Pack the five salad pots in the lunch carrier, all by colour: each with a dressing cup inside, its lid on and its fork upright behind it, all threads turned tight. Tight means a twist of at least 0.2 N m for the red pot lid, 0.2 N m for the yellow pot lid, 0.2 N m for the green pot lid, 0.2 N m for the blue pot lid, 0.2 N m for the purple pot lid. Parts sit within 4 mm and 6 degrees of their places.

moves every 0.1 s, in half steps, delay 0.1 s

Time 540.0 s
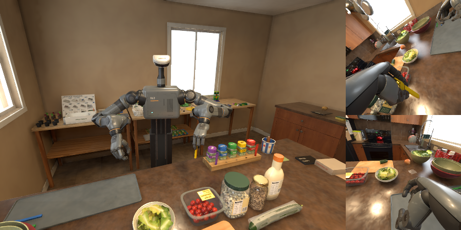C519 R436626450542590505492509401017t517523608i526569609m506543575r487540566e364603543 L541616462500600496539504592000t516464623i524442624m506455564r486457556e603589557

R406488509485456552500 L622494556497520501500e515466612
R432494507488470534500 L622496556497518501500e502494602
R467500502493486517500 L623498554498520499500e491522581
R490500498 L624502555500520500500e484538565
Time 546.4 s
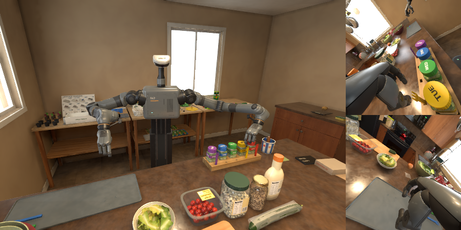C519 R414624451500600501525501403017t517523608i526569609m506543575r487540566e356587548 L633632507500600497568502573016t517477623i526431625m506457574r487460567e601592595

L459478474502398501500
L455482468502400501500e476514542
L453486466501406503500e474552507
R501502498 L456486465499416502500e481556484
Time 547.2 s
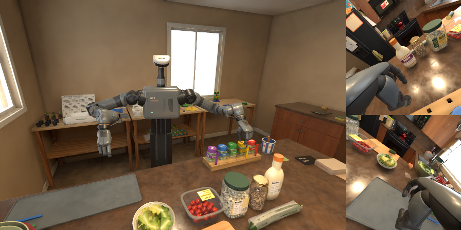C519 R414624451500600501524501403017t517523608i526569609m506543575r487540566e356587548 L617624495501600500457501591016t517477623i526431625m506457574r487460567e594601604

hold
hold
hold
B498500497
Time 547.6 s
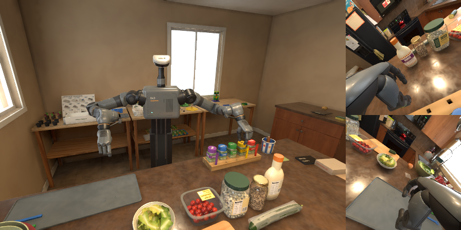C519 R414624451500600501525501403017t517523608i526569609m506543575r487540566e356587548 L617624496501600500457501590016t517477623i526431625m506457574r487460567e594601604

B493500487
B487500471
R498498506 L497498503 B480501455
R495498507 B473501443
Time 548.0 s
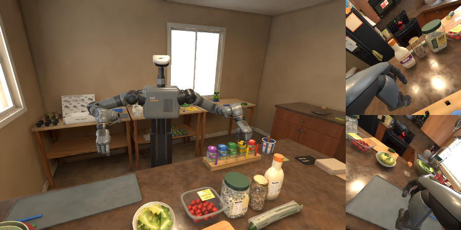C519 R409624456500600501521501402017t517523608i526569609m506543575r487540566e354587555 L614624493500600500460500592016t517477623i526431625m506457574r487460567e595601603

R495498507 L495496502 B468502435
R498498506 B465502429
R500498504 B464503425
B464503427
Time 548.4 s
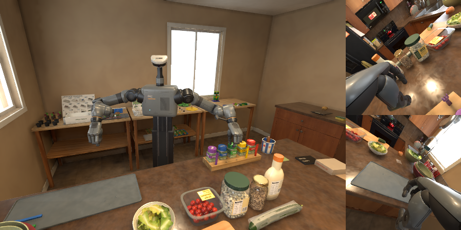C519 R385624485500600501503501400017t517523608i526569609m506543575r487540566e350587592 L593624482501600500478501597016t517477623i526431625m506457574r487460567e595601593

B466503430
B469502438
B473502448
R502500496 B479501459
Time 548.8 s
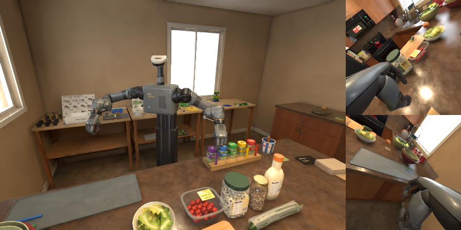C519 R365624522500600500481500402017t517523608i526569609m506543575r487540566e354587634 L568624475501600499499501600016t517477623i526431625m506457574r487460567e594600583

R502500494 L503502497 B486501472
B493501487
R501502492 L502504496 B503500492
B516500484
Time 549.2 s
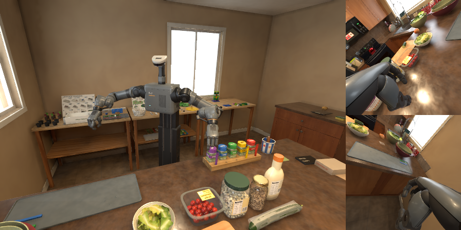C519 R359624539500600500473500404017t517523608i526569609m506543575r487540566e358587651 L558624475501600499508501600016t517477623i526431625m506457574r487460567e592601579

R498502495 L498502495 B530500466
L493502491 B542498449
R490508494 L489502489 B552497436
B558496431
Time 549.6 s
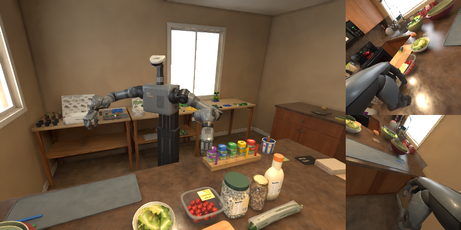C519 R346623539500600500463500407017t517523608i526569609m506543575r487540566e355587651 L537624455500600499518501598016t517477623i526431625m506457574r487460567e578601551

B562496430
L498498504 B563496430
R500498504 B559496434
B553496441
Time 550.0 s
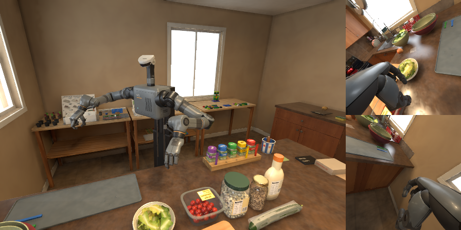C519 R322624544500600501447501415017t517523608i526569609m506543575r487540566e352587653 L494624427500600500535500594016t517477623i526431625m506457574r487460567e557601519

B543497452
R503498503 B532498467
R507496503 L509496506 B518499483
R510494502 L514498503 B506499498
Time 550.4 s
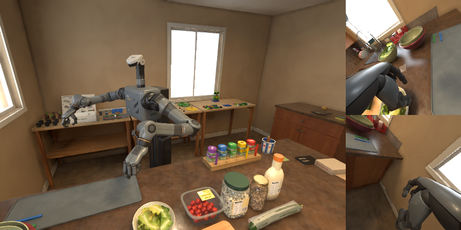C519 R301625552501600501434501425017t517523608i526569609m506543575r487540566e349587655 L452624410501600500550500587016t517477623i526431625m506457574r487460567e529600490

L514498503 B500499509
B499499517
B499499524
R495502496 L496502498 B500499532
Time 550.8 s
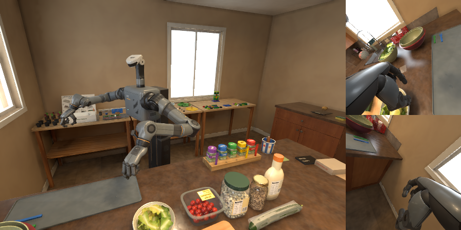C519 R303623549500600500436500423017t517523608i526569609m506543575r487540566e347587653 L458624410500600499548501588016t517477623i526431625m506457574r487460567e532601492

B500499540
R502500496 L503500499 B500499548
B500499554
B500499560
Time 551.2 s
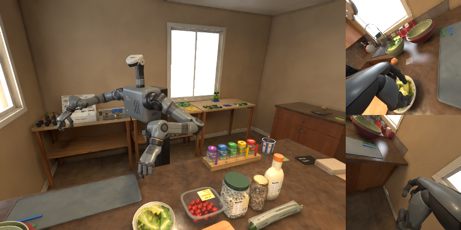C519 R306624532501600501445501416017t517523608i526569609m506543575r487540566e339587640 L476624412501600499537500593016t517477623i526431625m506457574r487460567e541601502

L502500501 B500499567
R498500499500498500500 L500500500 B500499572
B501499576
B501499580
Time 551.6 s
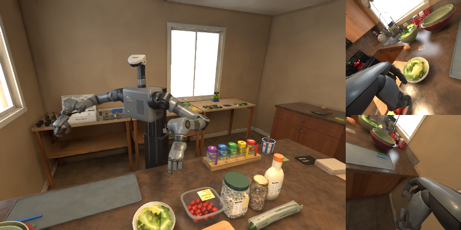C519 R318624506500600501463501407017t517523608i526569609m506543575r487540566e329587618 L508624421500600499519500598016t517477623i526431625m506457574r487460567e554601522

R503500499 L502500501 B501499583
B500499584
B500499585
B500499585
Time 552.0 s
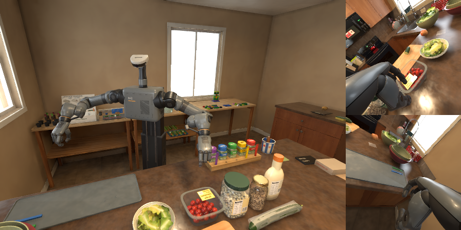C519 R339624476500600501486501401017t517523608i526569609m506543575r487540566e322587588 L544624439500600500495500600016t517477623i526431625m506457574r487460567e564601548

B501499584
B501499582
B501499580
B501499576
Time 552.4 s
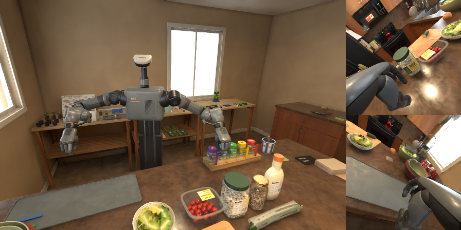C519 R367624452500600501511501401017t517523608i526569609m506543575r487540566e324587556 L575624467501600500470500596016t517477623i526431625m506457574r487460567e567601577

B501499571
B501499566
R497500501 B501499561
B501499554
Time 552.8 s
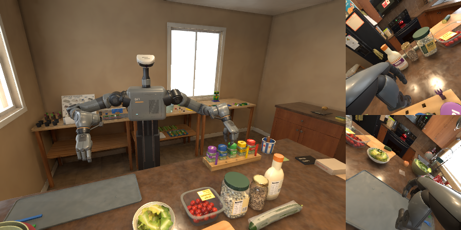C519 R399624436500600501534501406017t517523608i526569609m506543575r487540566e333587524 L597624500501600500449500586016t517477623i526431625m506457574r487460567e563601608

B500499546
R498498499 L499500497 B500499539
R497498501 B501499531
B501498522
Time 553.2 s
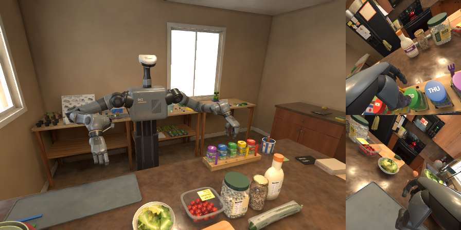C519 R418624431500600500546501411017t517523608i526569609m506543575r487540566e341587511 L606624520501600500438500578016t517477623i526431625m506457574r487460567e559601621

R498502499 B501498515
R496500498500502500500 L497498497
hold
hold
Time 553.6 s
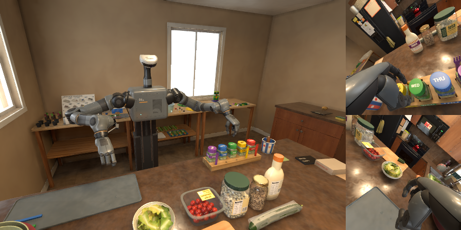C519 R423624429500600500549501413017t517523608i526569609m506543575r487540566e342587508 L608624525501600500435500576016t517477623i526431625m506457574r487460567e558601624

L500500500
hold
hold
hold
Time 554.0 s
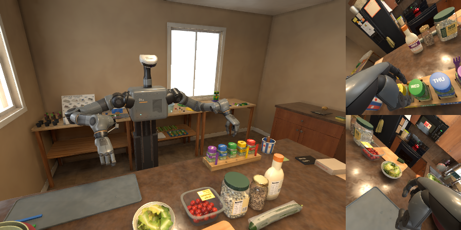C519 R423624429500600500549501413017t517523608i526569609m506543575r487540566e342587508 L608624525501600500435500576016t517477623i526431625m506457574r487460567e558601624

R469514487500504500500t500502500i500499500 B500500500
R434530471500508500500t500503499i500497499m500500499
R408542460500512500500t500502500i500498500m500501500
R397546456500514500500t500501500
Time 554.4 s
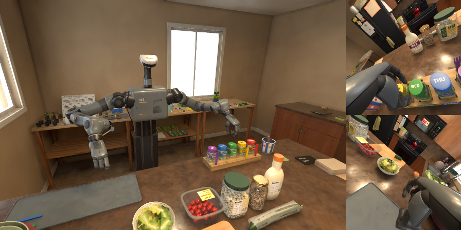C519 R414628425500600501546501411014t517525607i526568608m506544575r487540566e341588510 L608624525501600500435500576016t517477623i526431625m506457574r487460567e558601624

R393548454500518500500t501504499i500496499m500500498r500500498
R393548454500520500500t500499500i500499500m500499500r500500501
R393548454500520500500t500503499i500496499m500499499r500500499
R393548454499520502500t499500501i500501501m500500501r500500501
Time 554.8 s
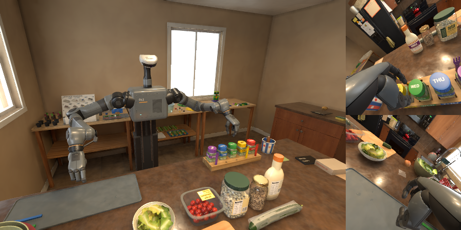C519 R391638415500600501533501406012t518526607i526565608m506544574r487540566e340590516 L608624525501600500435500576016t517477623i526431625m506457574r487460567e558601624

R393548454497522501500
R393548454498522499500t500499501
R393548454500520500500
R394548452499518502500
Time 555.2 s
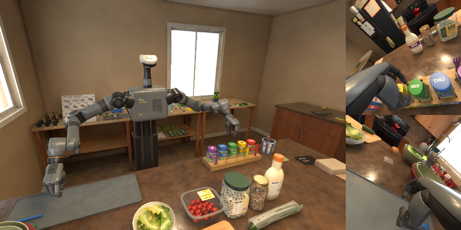C519 R366650404501600501517501401012t517527608i526566609m506544574r487540566e342594514 L608624525501600500435501576016t517477623i526431625m506457574r487460567e558601624

R398550454499516502500
R407548458497514501500
R429548469497510501500
R453544478499508502500
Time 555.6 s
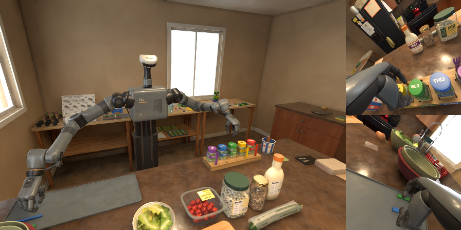C519 R346660395501600500507500400012t517527608i526566609m506544574r487540566e347598507 L608624525501600500435500576016t517477623i526431625m506457574r487460567e558601624

R479528489
hold
hold
hold
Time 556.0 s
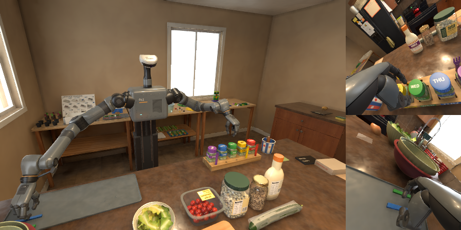C519 R343664393500600500505500400012t517527608i526566609m506544574r487540566e349599505 L608624525501600500435500576016t517477623i526431625m506457574r487460567e558601624

hold
hold
R474512507
R450526512
R456540512
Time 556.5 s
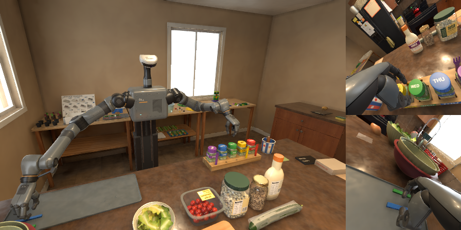C519 R341665394500600500505500400012t517527608i526566609m506544574r487540566e349599505 L608624525501600500435500576016t517477623i526431625m506457574r487460567e558601624

R475542507
R487528510500502500500
R494510515
R494510519i500502502
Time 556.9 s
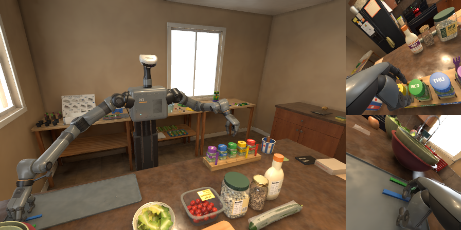C519 R334671396500600500504500400011t517527608i526565608m506544574r487540566e350601505 L608624525501600500435500576016t517477623i526431625m506457574r487460567e558601624

R493506517
R495492511
R503478503i500502502e485482509
R519472495501498498500
